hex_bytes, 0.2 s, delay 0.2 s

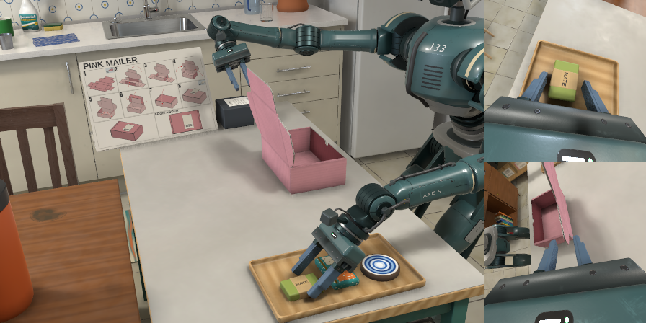R -19 493 1568, 34 69 -64, -94 21 -27, 31. L 100 687 867, -67 71 -22, -32 -1 95, 67. Base. Camera 1515, -2 43 90, 100 4 0

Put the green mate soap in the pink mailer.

800800800800800800B7E8027FF809800800800649800800800
